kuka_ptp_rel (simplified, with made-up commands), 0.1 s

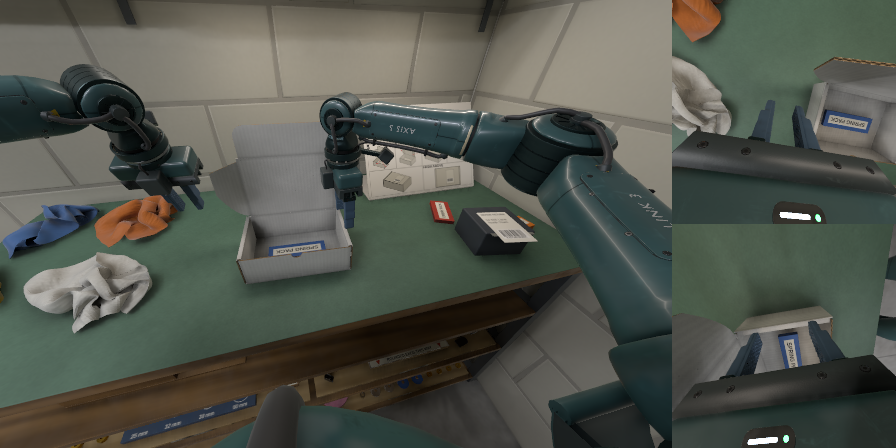R joints 103 25 -94 79 -81 95 -38, 527 -122 953, 1 -5 -100, -100 -3 -1, 66. L joints 119 41 -108 94 -84 76 -130, 551 196 1004, 35 -2 -94, -3 -100 1, 26. Torso joints 304. Base. Camera 114 -17 1245, 78 -16 -61, -20 -98 0

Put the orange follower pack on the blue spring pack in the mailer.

R: PTP_REL {A1 0.72, A2 4.67, A3 -0.98, A4 1.98, A5 -0.82, A6 0.25, A7 -3.73}
